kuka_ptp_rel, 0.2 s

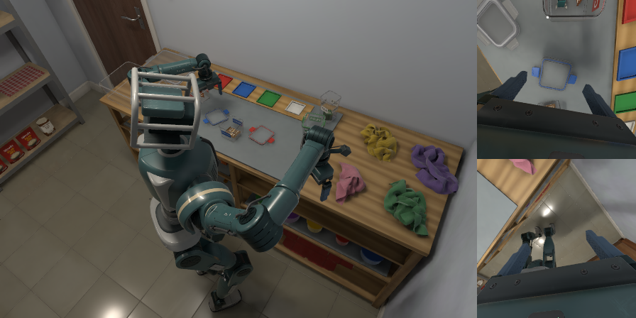R joints -16 134 34 105 -47 90 -146, 384 -289 368, 0 0 -100, 0 -100 0, 110. L joints 89 100 -91 106 -90 87 -80, 314 528 134, 0 0 -100, 100 8 0, 110. Torso joints 420. Base. Camera -6 -768 1254, 20 60 -78, 91 -41 -9

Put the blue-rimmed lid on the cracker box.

L: PTP_REL {A1 -1.83, A2 -0.51, A3 -1.90, A4 -0.51, A5 -0.67, A6 -3.64, A7 0.04}
